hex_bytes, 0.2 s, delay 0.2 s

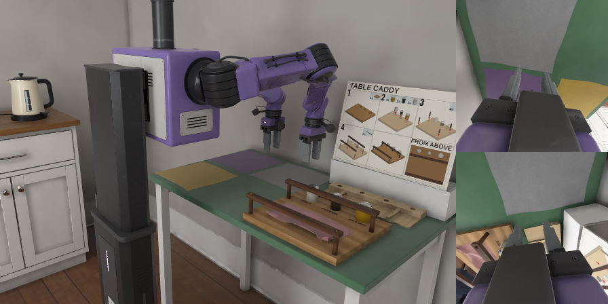R 317 445 1390, 0 100 0, 77 0 64, 45. L 185 446 1540, -1 100 0, -77 -1 -64, 44. Base. Camera 567, 0 29 96, 100 -1 0

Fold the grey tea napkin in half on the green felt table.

8358948CD80080080085F7CB7658D0800800800879800800800
